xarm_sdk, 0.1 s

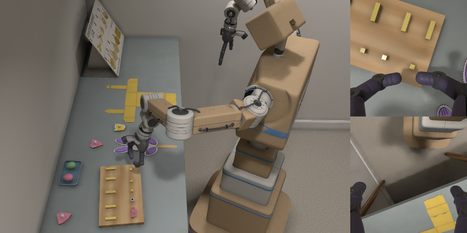R 288 -192 266, 0 0 -100, 0 100 0, 126, tips 0 -74 146, 0 74 147. L 429 467 79, 21 27 -94, 80 -60 1, 19, tips 0 18 130, 0 -17 131. Base. Camera -147 1374 1327, 29 -67 -68, -90 -43 4
right.set_servo_cartesian([288.0, -192.5, 265.8, 179.9, -0.1, 180.0])
right.set_gripper_position(850)
right.move_thumb(0.0, -74.4, 146.1)
right.move_index(0.0, 73.6, 146.7)
left.set_servo_cartesian([428.9, 467.3, 79.4, 179.7, -19.8, 53.3])
left.set_gripper_position(125)
left.move_thumb(0.0, 17.8, 129.8)
left.move_index(0.0, -17.3, 130.7)
base.move(0.0, 0.0, 0.0)

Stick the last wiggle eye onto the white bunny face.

right.set_servo_cartesian([287.9, -192.5, 265.6, 180.0, -0.1, 180.0])
left.set_servo_cartesian([400.7, 518.2, 78.5, 179.7, -19.7, 61.8])
left.set_gripper_position(124)
left.move_thumb(0.0, 18.1, 129.6)
left.move_index(0.0, -17.7, 130.6)
